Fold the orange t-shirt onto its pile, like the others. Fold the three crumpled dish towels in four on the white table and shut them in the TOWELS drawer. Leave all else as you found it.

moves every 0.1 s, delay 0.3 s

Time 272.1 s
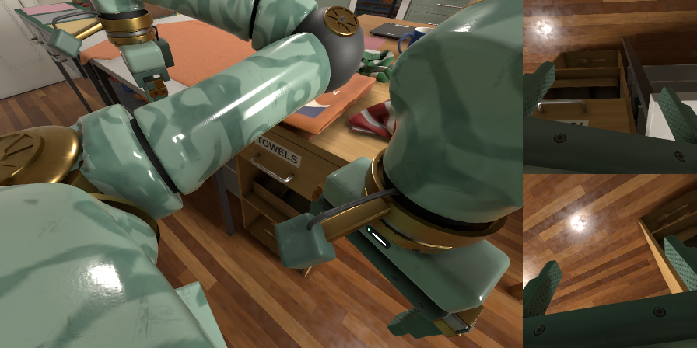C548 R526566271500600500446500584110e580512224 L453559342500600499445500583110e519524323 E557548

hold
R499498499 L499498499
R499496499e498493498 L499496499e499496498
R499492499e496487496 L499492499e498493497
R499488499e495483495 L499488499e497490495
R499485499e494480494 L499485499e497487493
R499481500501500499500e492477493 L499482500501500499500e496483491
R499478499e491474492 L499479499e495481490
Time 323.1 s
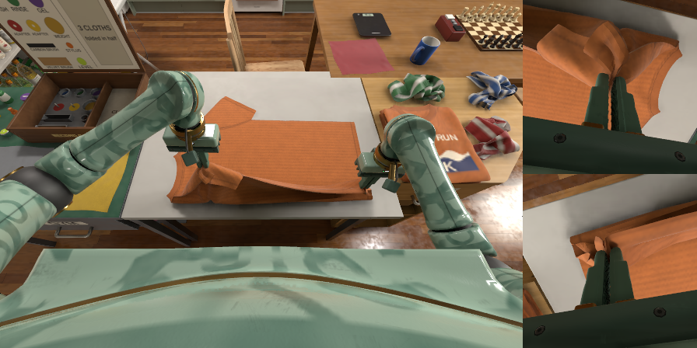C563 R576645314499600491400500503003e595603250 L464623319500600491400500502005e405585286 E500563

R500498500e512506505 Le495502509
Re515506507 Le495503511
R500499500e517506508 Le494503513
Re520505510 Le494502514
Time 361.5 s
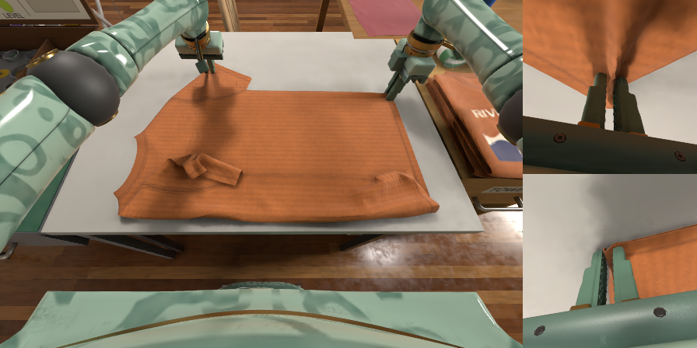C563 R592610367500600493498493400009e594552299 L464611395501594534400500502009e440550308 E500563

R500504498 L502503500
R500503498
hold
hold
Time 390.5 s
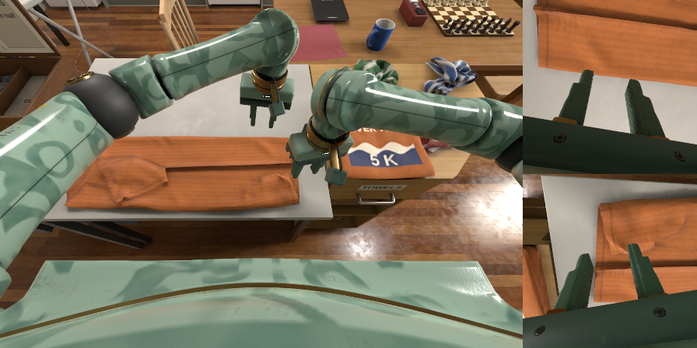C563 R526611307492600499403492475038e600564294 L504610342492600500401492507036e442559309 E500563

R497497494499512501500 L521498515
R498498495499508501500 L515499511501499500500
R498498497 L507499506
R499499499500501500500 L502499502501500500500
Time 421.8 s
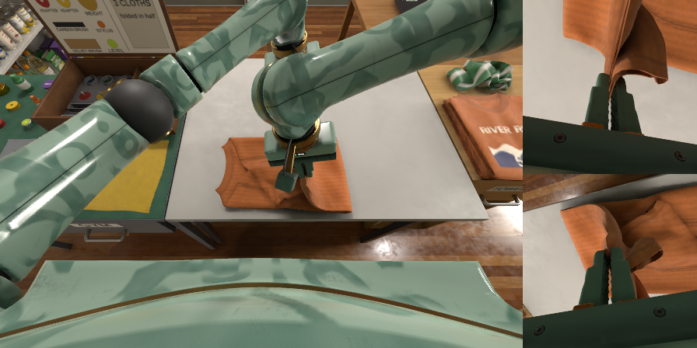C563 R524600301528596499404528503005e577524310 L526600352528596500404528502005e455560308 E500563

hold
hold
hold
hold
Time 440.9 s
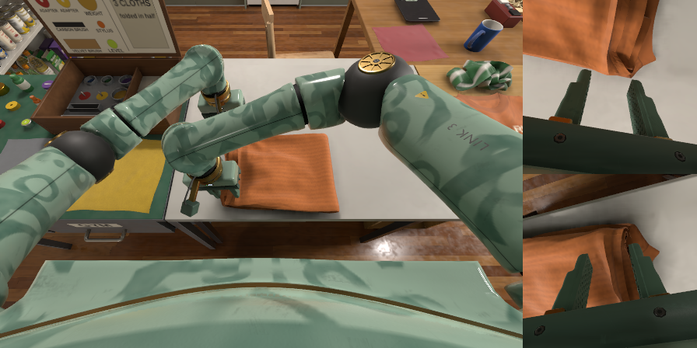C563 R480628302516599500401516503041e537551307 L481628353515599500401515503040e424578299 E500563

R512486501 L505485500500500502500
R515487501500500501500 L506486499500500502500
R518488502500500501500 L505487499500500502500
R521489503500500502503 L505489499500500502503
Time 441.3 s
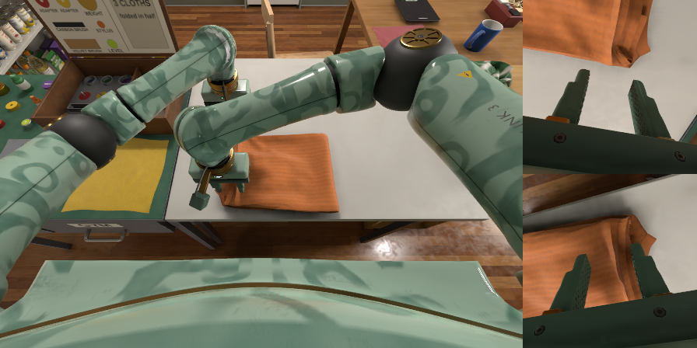C563 R483620302506600500400506503044e548546310 L483620353507600500400507503043e427572303 E500563

R524490503 L506489500500500502500
R527490504500500501500 L506490500500500502500
R529492504500500502500e534498499 L506492499500500502500
R531494504500500502503e537500497 L506493499500500502503
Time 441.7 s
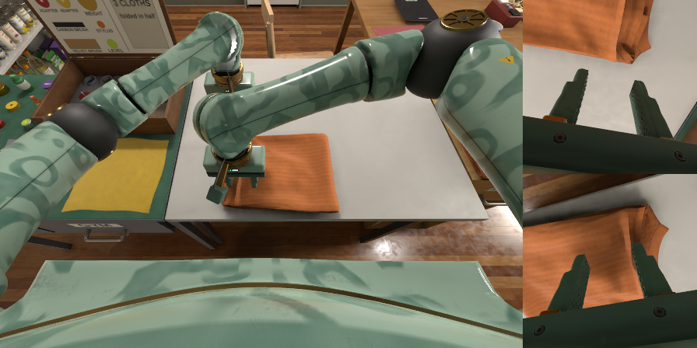C563 R491615303504600500400504503047e557542312 L485615353504600500400504503046e429569305 E500563

R534495504500500501500e538499495 L507495499
R532496505500500501500 L506496500500500501500
R526498504 L504498500500500501500
R517499502 L503498500500500501500
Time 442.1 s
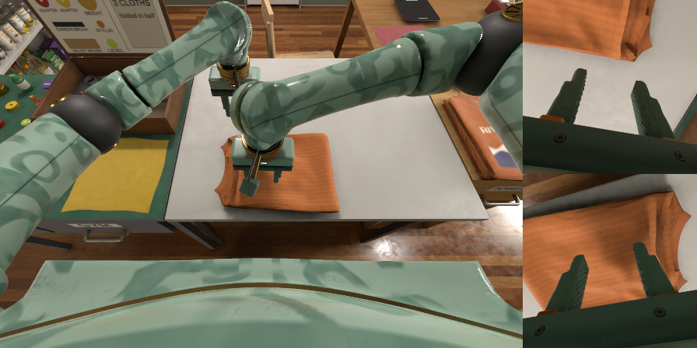C563 R504612304501600500400501503050e571541311 L488612353501600500400501503049e431566307 E500563

R507500501500500500500
hold
hold
L500500499
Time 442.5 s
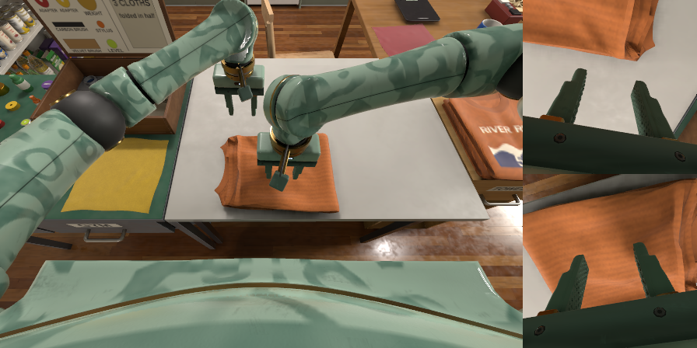C563 R513611306500600500400500503050e583540308 L490611353500600500400500503049e434565307 E500563

B500497500
B500489500
B500476500
B499464499
B499455499
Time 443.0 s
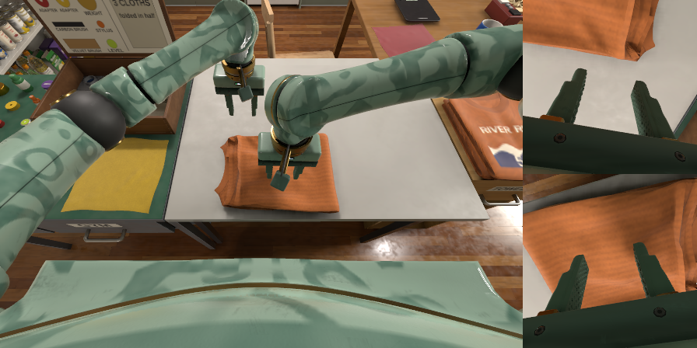C563 R513611306500600500400500503050e584540308 L490611353500600500400500503049e434565307 E500563

B499449499
B499448500
B499452500
B499459499
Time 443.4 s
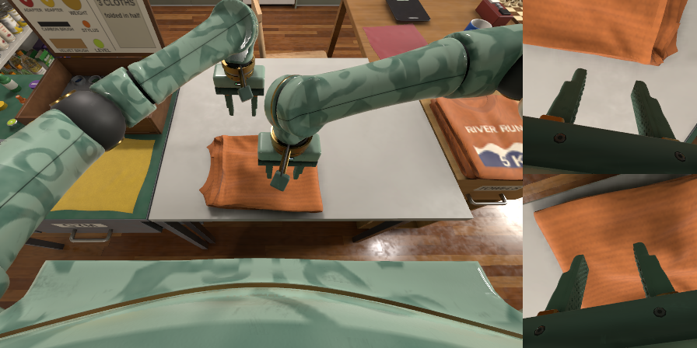C563 R513611306500600500400500503050e583540308 L490611353500600500400500503049e434565307 E500563

B500469499
B500482500
hold
hold
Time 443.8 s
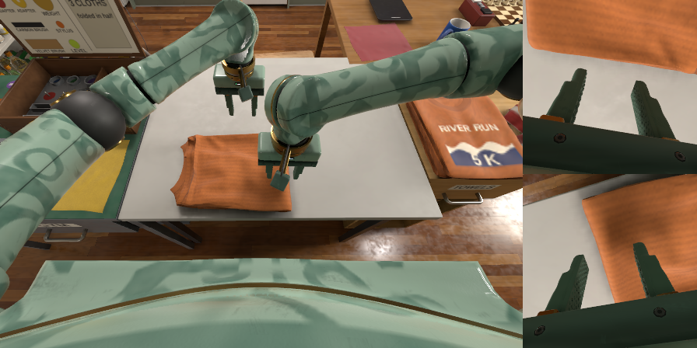C563 R513611306500600500400500503050e583540308 L490611353500600500400500503049e433565307 E500563

hold
hold
hold
hold
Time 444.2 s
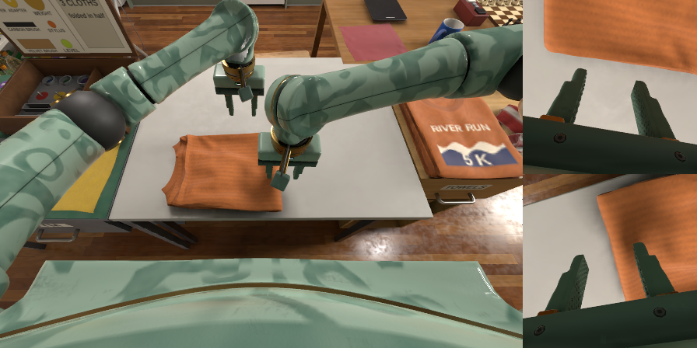C563 R513611306500600500400500503050e584540308 L490611353500600500400500503049e434565307 E500563

hold
hold
hold
R500500499 L500499500500504500500
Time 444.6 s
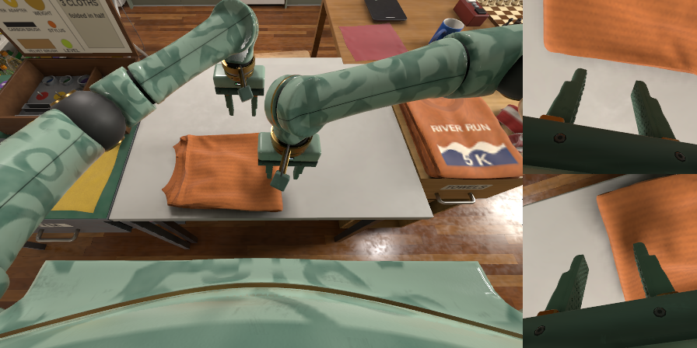C563 R513611306500600500400500503050e583540308 L490611353500600500400500503049e434565307 E500563

L500499499500509500500
R499501498500500501500 L501500499499513501500
R499502498 L501500500499517501500
R500503498 L501500500499518501500
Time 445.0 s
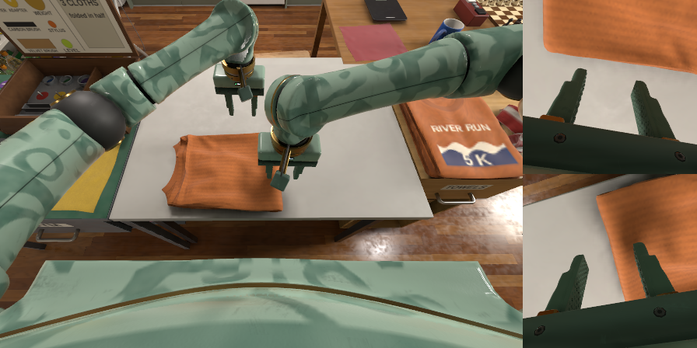C563 R513611306500600500400500503050e583540308 L490611353500600500400500506049e434565307 E500563

R500503498500500501500 L501500500499518501500
R499502498 L501500499499518501500
R500502498 L502500499499519501500
R499502498500500501500 L502500499499519501500
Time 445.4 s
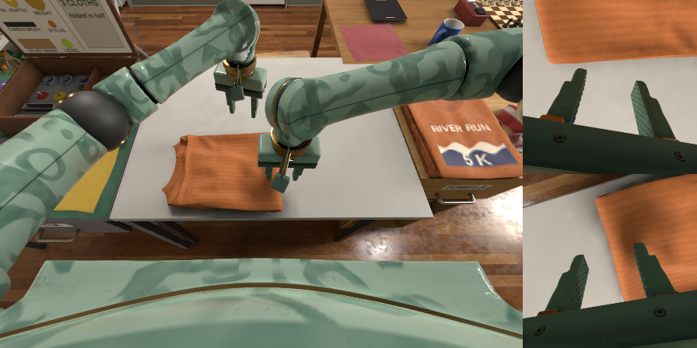C563 R513612305499600500400499503050e584541308 L490611353499600499404499528049e435565307 E500563

R499502498 L502500500500518501500
R499502498 L502500500500518501500
R500503498500500501500 L502500500499518501500
R500503498 L502500500499518501500
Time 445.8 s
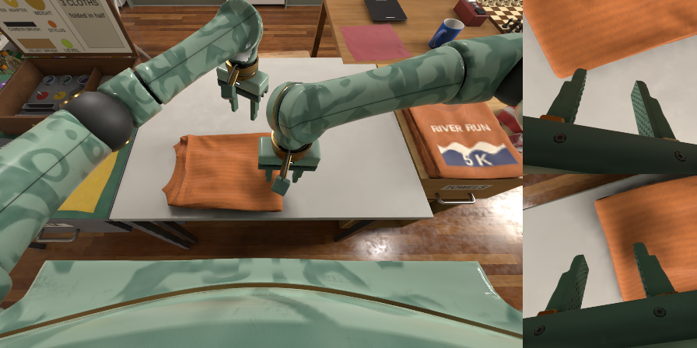C563 R513613305498600500400498503050e584542308 L491612352498600499415499553049e437565307 E500563

R500503498 L503501500499518501500
R499503498500500501500 L503501499499518501500
R499503498 L502501499499518501500
R499503498 L502501499499518501500
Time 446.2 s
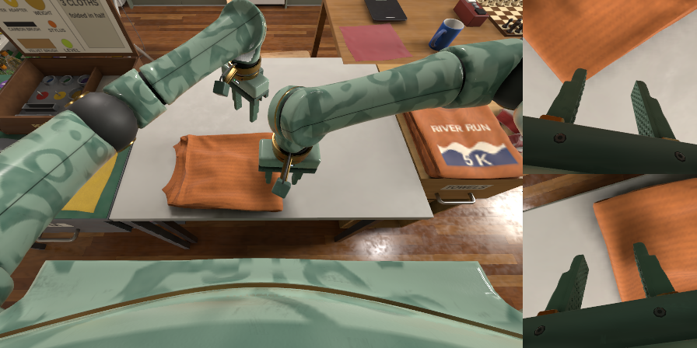C563 R513615304496600500400496503050e585544308 L492612353496600499432498574049e439566307 E500563

R499503497500500501500 L503501500499518501500
R499503498 L503501500499518501500
R499503498 L504501499500519501500e506505498
R499503498500500501500 L504501499500519500500
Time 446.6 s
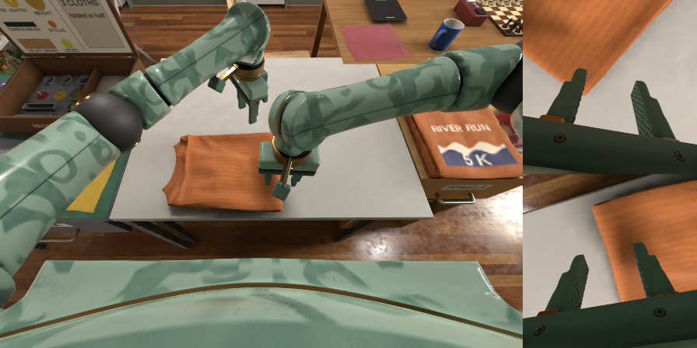C563 R512616303495600500400495503050e585545307 L493613352495600499454499589049e440566307 E500563

R499503498 L503501499499518500500
R499503498 L503501500499518501500
R499503498500500501500 L503501500499518501500
R499503498 L504501500499518501500
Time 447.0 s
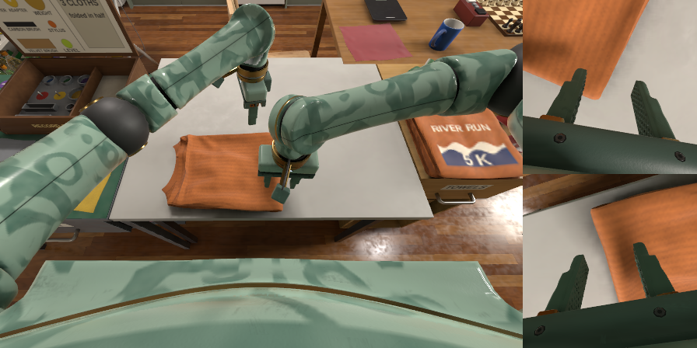C563 R512618303494600500400494503050e585546307 L494613352494600500480499598049e443567306 E500563

R500503498 L504501499498518501500
R500504498500500501500 L504502499498518501500
R499504498 L504503500498518501500
R499504498 L505504500498518501500
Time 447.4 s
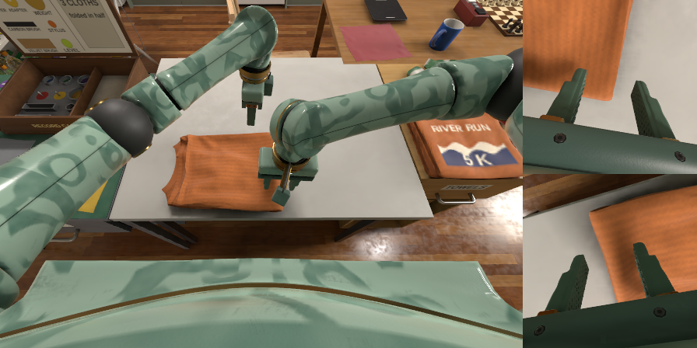C563 R511619302493600500400493503050e585548307 L496614353493600500507500600049e445568306 E500563

R499503498500500501500 L505504499498518501500
R499504498 L504504499498518501500
R499504499 L505504499498518501500
R499504499501500501500 L506505499498518501500
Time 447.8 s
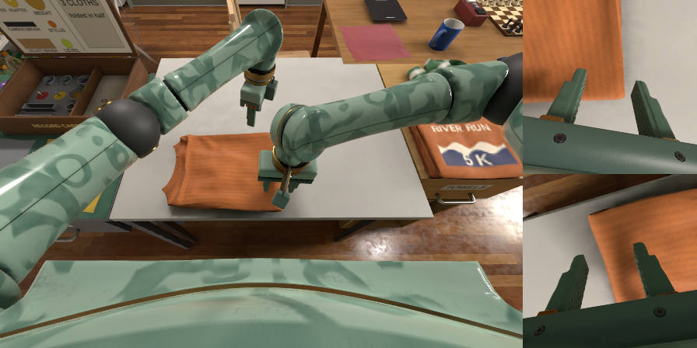C563 R511621301492600500400492503050e585549306 L498615352492600499533504594049e448568306 E500563

R499504498 L506506499498518500500
R499504498500500501500 L506506499498518500500
R499504498 L506507499498518501500
R499504498500500501500 L506507500498518501500
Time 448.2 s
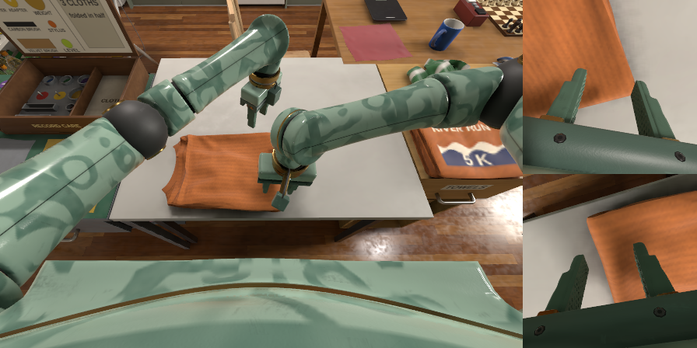C563 R511623301491600500400491503050e586551306 L500618352490600499557507582049e451568305 E500563

R499505498 L507507499498518501500
R499505498500500501500 L506507499498518501500
R499504499 L506508499498518501500
R499504499500500501500 L507508499498518501500
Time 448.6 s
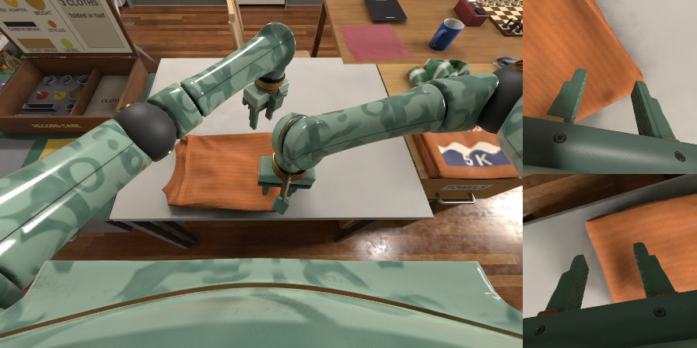C563 R510625300489599500401489503050e586553305 L502621352489599498577509564049e455568304 E500563

R499505498 L507508499498518501500
R499505498500500501500 L508508499498518500500
R498505499 L507508500498518500500
R498505499500500501500 L508509499498519501500
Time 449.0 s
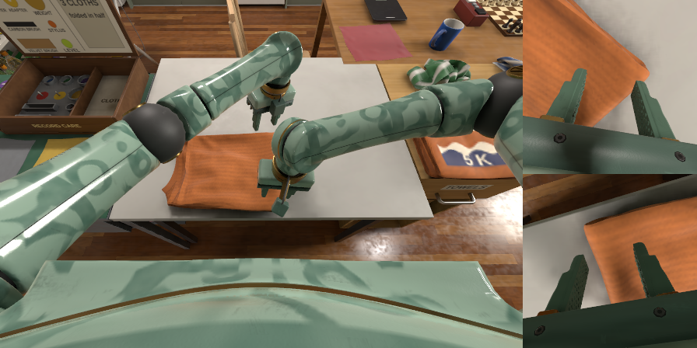C563 R510627300488599500401488503050e586555305 L505624352488599499591512541049e459568303 E500563

R499504498 L508508499499518501500
R500503498 L507506499499514500500
R499502499500500501500 L504504500499509500500
L501502500500505500500
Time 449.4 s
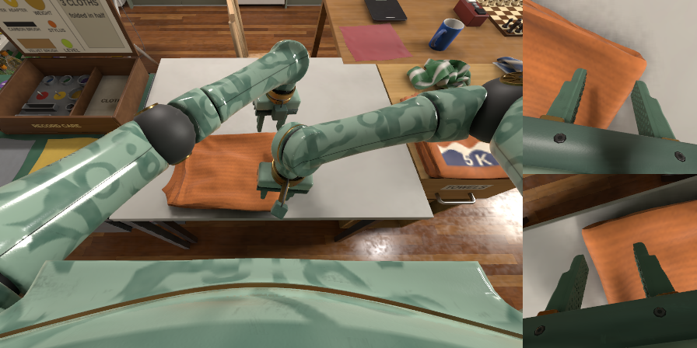C563 R509629299487599500401487503050e586557304 L508628351487599499598513515049e463567302 E500563

R500500500 L501500500500502500500
hold
hold
hold
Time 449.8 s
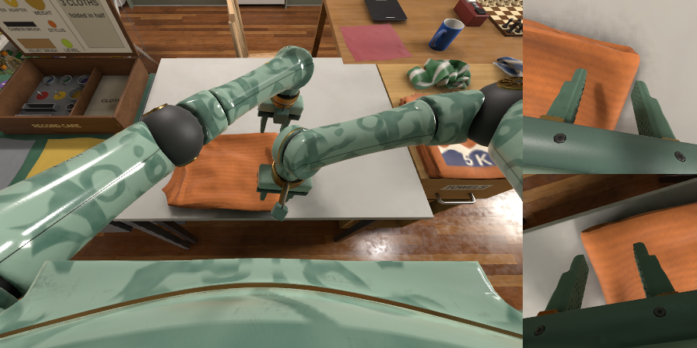C563 R509630299486599500401486503050e586558304 L511630351486599500599514499049e466567301 E500563

hold
R500499499e500504503 Le495508503
Re501506506 L500498499e491515506
R500499500e501507508 Le490519508
Re500506509 Le492517508
